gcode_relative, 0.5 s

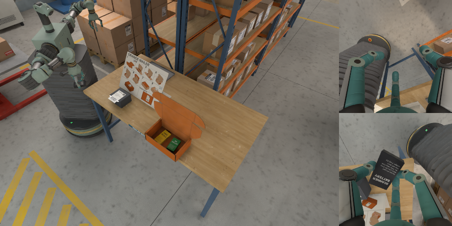R 291 -355 968, 0 0 -100, -26 97 0, 31, tips 0 -54 147, 7 5 145, -7 5 145. L 222 432 979, 0 0 -100, 64 77 0, 77, tips 0 66 146, 32 -18 146, -32 -19 146. Base. Camera 962 -1470 1952, 0 64 -76, 100 1 1

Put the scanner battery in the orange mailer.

T1 G91 G1 X-0.2 Y-0.4 Z-0.1 A0.0 B0.0 C0.0 S16.2
T2 G91 G1 X-0.2 Y-0.4 Z0.2 A0.0 B0.0 C0.0 S77.1
M100 (base) -75.5 -109.5 1.1
